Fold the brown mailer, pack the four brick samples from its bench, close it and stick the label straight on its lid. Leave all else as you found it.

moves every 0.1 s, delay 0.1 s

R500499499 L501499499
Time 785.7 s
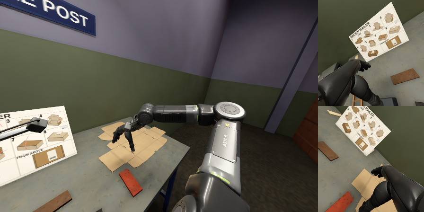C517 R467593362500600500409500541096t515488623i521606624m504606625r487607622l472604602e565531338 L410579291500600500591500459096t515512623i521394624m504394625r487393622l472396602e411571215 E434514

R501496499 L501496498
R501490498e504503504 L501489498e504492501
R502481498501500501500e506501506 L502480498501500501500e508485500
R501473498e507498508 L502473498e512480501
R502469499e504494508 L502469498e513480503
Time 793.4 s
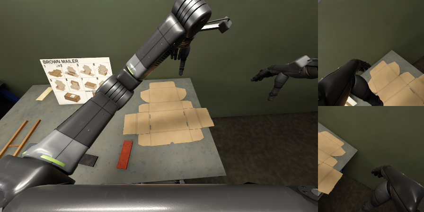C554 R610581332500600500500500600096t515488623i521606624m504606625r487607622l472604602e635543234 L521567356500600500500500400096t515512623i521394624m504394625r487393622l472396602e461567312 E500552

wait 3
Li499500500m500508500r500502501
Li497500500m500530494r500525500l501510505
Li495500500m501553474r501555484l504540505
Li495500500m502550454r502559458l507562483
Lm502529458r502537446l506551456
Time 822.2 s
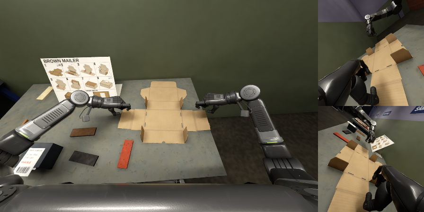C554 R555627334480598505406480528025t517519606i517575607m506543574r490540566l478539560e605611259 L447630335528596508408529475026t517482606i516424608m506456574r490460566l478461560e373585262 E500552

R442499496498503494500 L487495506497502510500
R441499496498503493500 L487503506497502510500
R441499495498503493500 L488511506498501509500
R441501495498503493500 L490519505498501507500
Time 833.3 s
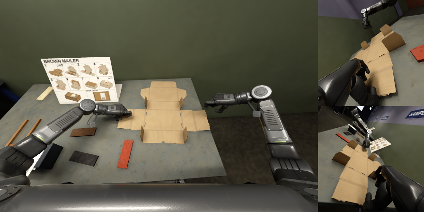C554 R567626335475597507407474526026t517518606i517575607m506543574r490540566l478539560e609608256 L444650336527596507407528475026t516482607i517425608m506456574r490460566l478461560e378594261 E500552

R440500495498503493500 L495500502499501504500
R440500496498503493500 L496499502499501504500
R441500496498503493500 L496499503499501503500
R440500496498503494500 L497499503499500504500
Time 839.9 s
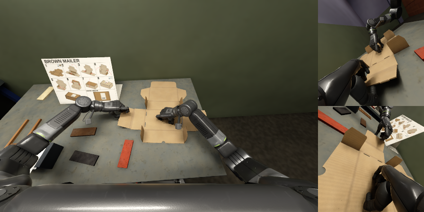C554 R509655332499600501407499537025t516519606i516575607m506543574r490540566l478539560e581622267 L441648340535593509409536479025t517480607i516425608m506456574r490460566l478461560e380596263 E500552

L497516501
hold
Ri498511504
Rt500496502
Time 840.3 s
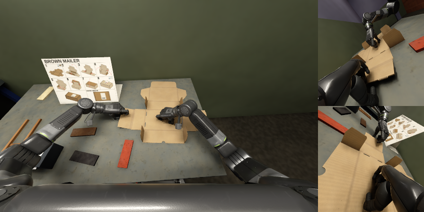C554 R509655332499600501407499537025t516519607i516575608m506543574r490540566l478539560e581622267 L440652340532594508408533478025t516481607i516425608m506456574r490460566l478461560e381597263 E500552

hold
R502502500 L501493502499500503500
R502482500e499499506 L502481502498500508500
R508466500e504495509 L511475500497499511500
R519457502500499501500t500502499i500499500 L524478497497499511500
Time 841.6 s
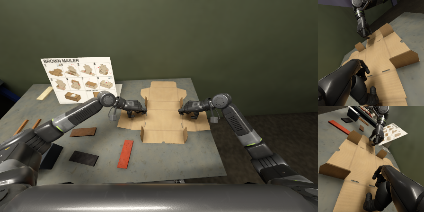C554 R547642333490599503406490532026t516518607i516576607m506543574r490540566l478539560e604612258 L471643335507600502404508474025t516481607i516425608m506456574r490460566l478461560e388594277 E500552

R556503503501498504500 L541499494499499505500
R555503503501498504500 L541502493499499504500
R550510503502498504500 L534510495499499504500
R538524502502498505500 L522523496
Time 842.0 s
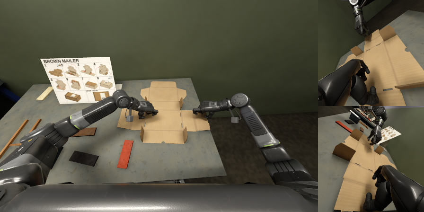C554 R565643335485599505406485529026t516518607i516576607m506543574r490540566l478539560e609609254 L484643333502600500404502472025t516481607i516425608m506456574r490460566l478461560e395597283 E500552

R522529501501499505500 L510530498
R508521501 L502528499500500500500
R500509500 L499520499
R498505499 L498516499
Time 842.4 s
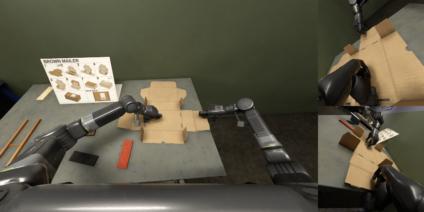C554 R573652335480598506406479528026t516518607i516576607m506543574r490540566l478539560e608609253 L488654332500600500404500472025t516481607i516425608m506456574r490460566l478461560e401602283 E500552

R498502499 L499513499
R497500499 L499512499i500499501
R495500500 L499513499
R493500501
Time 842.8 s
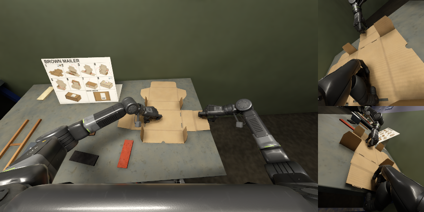C554 R572653335480598506406479528026t516518607i516576607m506543574r490540566l478539560e608610254 L489655333500600501404501472025t516481606i516425607m506456574r490460566l478461560e402603284 E500552

R492500502 Lt500501501
R492498502500500501500
R493495502501500503500 Li499499502
R492491502501500504500
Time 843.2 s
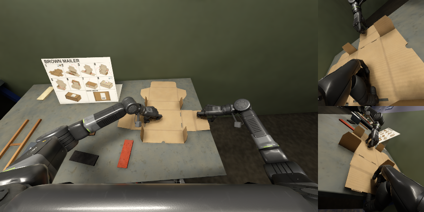C554 R570652336479598506407478528028t516517607i516576607m506543574r490540566l478539560e608610253 L489655333500600501404500471025t516481606i517426607m506456574r490460566l478461560e402603284 E500552

R491488502502500507500t501502499 Li499498502
R490485501502500510500t501503499
R492483501503500512500 Li499497503
R492479501504500513500t501501500
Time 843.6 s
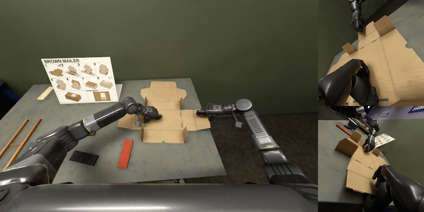C554 R567647336468594509410466527026t516519606i516576607m506543574r490540566l478539560e607612252 L489655333500600501404500472025t516481606i516426607m506456574r490460566l478461560e402603284 E500552

R491478501504500513500
R489480501503500511500t500501500
R489485502502500507500 Li499496503
R490489502
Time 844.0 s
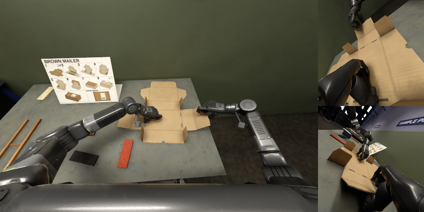C554 R563639336455588514416453525025t516519606i516576607m506543574r490540566l478539560e605613251 L489655333500600501404501472025t516481606i516426607m506456574r490460566l478461560e402603284 E500552

R498498502499500499500
R512510502498500495500
R522520502497500492500 L498501499i499495503
R525525502497500490500 L498480499
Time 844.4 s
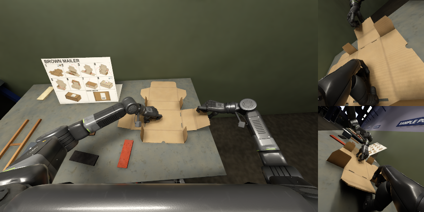C554 R566641336459590512413457526025t516519606i516576607m506543574r490540566l478539560e606612251 L489655333500600501404500472025t516481606i516425607m506456574r490460566l478461560e402603284 E500552

R519526501497500491500t500500501 L488466501500500499500t501501501
R512524499498500492500t500499500 L470463504501501496500i500501500
R505518498499500495500 L452476505501501494500t500500499i501503498
R501509499 L443489506502502492500
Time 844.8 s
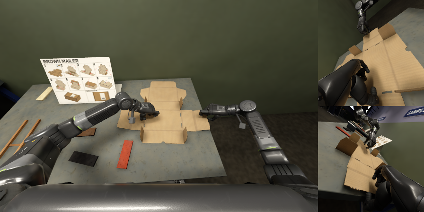C554 R572651335468594509410467527026t517519606i516576607m506543574r490540566l478539560e606611251 L479644333504600501404504472027t517482607i516423609m506456574r490460566l478461560e392597280 E500552

R499502500500500499500 L441497507502502492500i500502499
R500500500 L439499508502502492500
L439499509502502492500
L440499508502502492500
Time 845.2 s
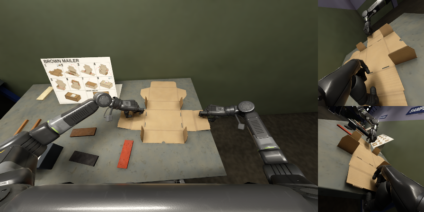C554 R572652335469595509409467527026t517519606i516576607m506543574r490540566l478539560e607612252 L457643337515599504404515475026t516482606i516425608m506456574r490460566l478461560e381592270 E500552

L446507507502502491500
L457521505503501488500
L473528503503501489500
L489523501502500492500e505511496
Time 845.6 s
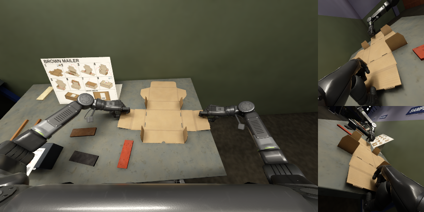C554 R572652335469595509409467527026t517519606i516576607m506543574r490540566l478539560e607612252 L440649339529595507407530477026t516482606i516425608m506456574r490460566l478461560e379594263 E500552

L499512501e504505501
hold
hold
hold
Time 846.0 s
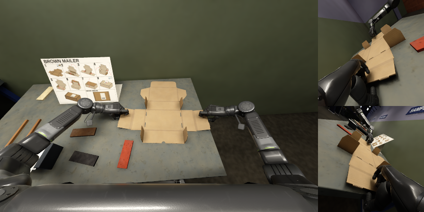C554 R572652335469595509409467527026t517519606i516576607m506543574r490540566l478539560e607612252 L440652339532595508408533478026t516482606i516425608m506456574r490460566l478461560e380595263 E500552

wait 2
L500499499
L500499498
hold
L499499499
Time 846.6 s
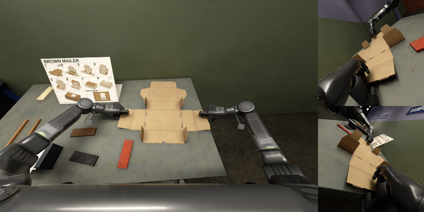C554 R572652335469595509409467527026t517519606i516576607m506543574r490540566l478539560e607612252 L440652339532595508408532478026t516482606i516425608m506456574r490460566l478461560e380595263 E500552

hold
hold
R494502500500500499500 L507503500500500501500
R487505500499500498500 L513506499
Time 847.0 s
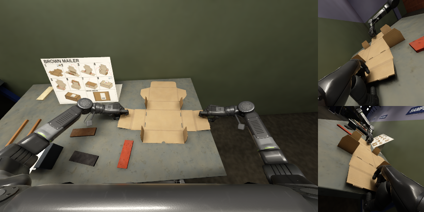C554 R572652335469595509409468527026t517519606i516576607m506543574r490540566l478539560e607612252 L440652339531595508408532477026t516482606i516425608m506456574r490460566l478461560e380595263 E500552

R483504500 L518505499
R483499501 L516501499500500501500
R487493501 L514495499
R491488500 L509488499t501499500
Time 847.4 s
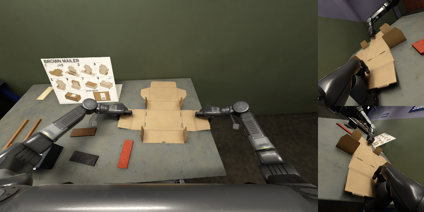C554 R566653335470595508409469527026t517518606i516576607m506543574r490540566l478539560e605613252 L446653339529595508407530478026t516482606i516425608m506456574r490460566l478461560e381597264 E500552

R495482500500500499500 L506480500500500500500
R495477499500500498500 L505476500499500501500
R491474500499500497500 L509473500499500503500
R486473500499500496500 L514473499499500504500
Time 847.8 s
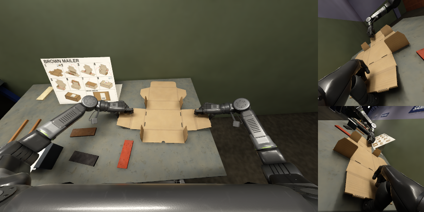C554 R563645335473596508408472527026t516518606i516576607m506543574r490540566l478539560e607611253 L449645339528596507407529477026t517481606i516425608m506456574r490460566l478461560e379593265 E500552

R482473500499500495500 L518472499499500505500
R480473500499500495500 L520473499499500505500t499500500
R477472500498500495500t500501500 L523472499499500505500
R475473500498500495500 L526473499499500505500
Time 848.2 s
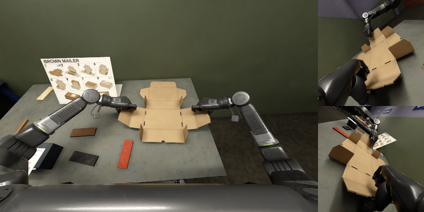C554 R556635336479598506406478528026t516518606i516576607m506543574r490540566l478539560e608609257 L456635339521598506405522477026t516482606i516425608m506456574r490460566l478461560e379590269 E500552

R471474501498500495500 L529474499498500505500e508491522
R468476501499500496500 L532476499498500505500
R464478501499500496500 L536478499499500504500
R467481500 L533480499500500503500l501500500
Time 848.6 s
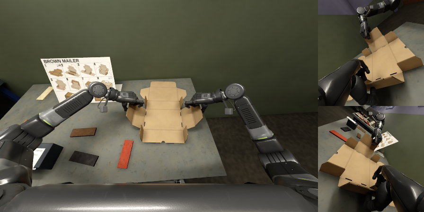C554 R545626336485599504405485528026t516518607i516576607m506543574r490540566l479539560e605608264 L468626338515599503404515477026t516482607i516425608m506456574r490460566l478461560e383587278 E500552

R491484499 L509484499500500501500t501499500
R520487498500500501500 L480486500500500499500
R539486498 L461486500
R537485497t500501500 L462485498501500498500
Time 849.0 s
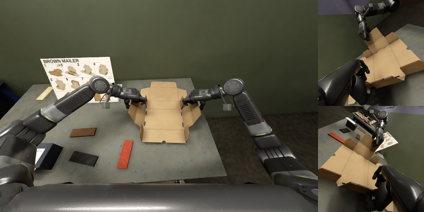C554 R548620336486599504405485528026t516518607i516576607m506543574r490540566l479539560e607605265 L464620338515599503404515477026t516482607i516425608m506456574r490460566l479461560e381585277 E500552

R510481498 L487481490501501498500
R479479498499501498500 L513479480500502497500
R455487496499502496500 L529486466500504495500
R448499493498503494500 L528497456501505494500
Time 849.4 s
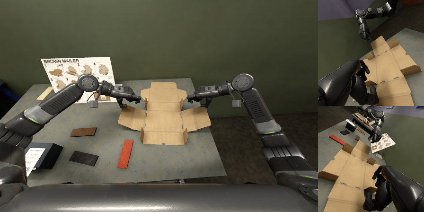C554 R544614335488599503405487529025t516519607i516576607m506543574r490540566l479539560e606603269 L465614332519598504404519479026t516481607i516425608m506456574r490460566l479461560e378583274 E500552

R445508491498504494500t500499500 L525506448501506492500
R446511490498504493500 L523507446501506492500e490503479
R449516492499504494500 L523508447501506492500
R454524493499503495500 L524509448501506492500
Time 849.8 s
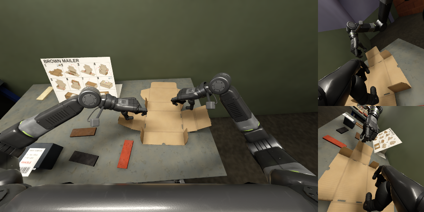C554 R524618332497600501406497534026t516518607i516576607m506543574r490540566l479539560e596607277 L475616312529596504405529487026t516481607i516425608m506456574r490460566l479461560e375584266 E500552

R462534495499502497500 L523515451501506492500
R471543497 L521524454500506493500
R479548499500501499500 L513538468
R484547500e485517485 L507545481500502498500
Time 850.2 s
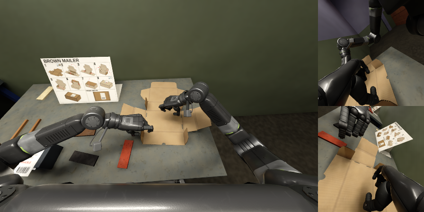C554 R512634331500600499407501536026t516518607i516576607m506543574r490540566l479539560e588613276 L483625295537593502407537494026t516481607i516425608m506456574r490460566l479461560e374589259 E500552

R490531500 L502534493
R496514499
hold
hold
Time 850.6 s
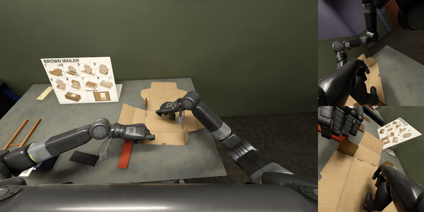C554 R509642331501600500407501537026t516518607i516576607m506543574r490540566l479539560e585616273 L483634293538593502408538494026t516481607i516425608m506456574r490460566l479461560e375592257 E500552

hold
hold
hold
R501499501
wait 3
